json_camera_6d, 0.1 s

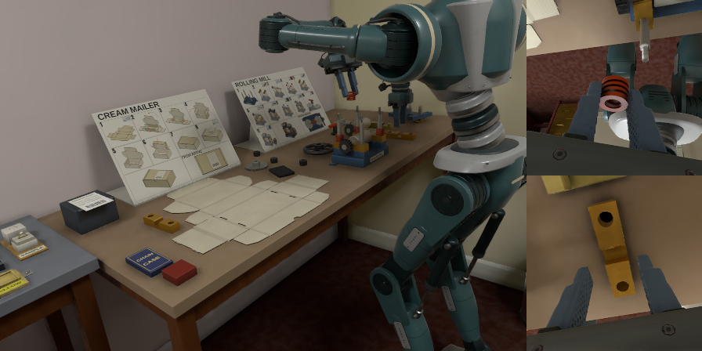R 532 -206 1598, 10 94 33, 67 -32 68, 46. L 272 -261 1290, 24 97 -7, 92 -21 32, 26. Base. Camera 471, -10 -93 -34
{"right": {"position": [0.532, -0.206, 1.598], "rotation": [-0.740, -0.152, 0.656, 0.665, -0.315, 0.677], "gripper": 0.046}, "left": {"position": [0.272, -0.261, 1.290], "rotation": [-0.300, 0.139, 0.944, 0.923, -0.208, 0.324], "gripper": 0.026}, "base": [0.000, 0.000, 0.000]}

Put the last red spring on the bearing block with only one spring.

{"right": {"position": [0.531, -0.206, 1.598], "rotation": [-0.739, -0.152, 0.656, 0.665, -0.315, 0.677], "gripper": 0.046}, "left": {"position": [0.283, -0.259, 1.295], "rotation": [-0.300, 0.139, 0.944, 0.923, -0.207, 0.324], "gripper": 0.000}, "base": [0.000, 0.000, 0.000]}
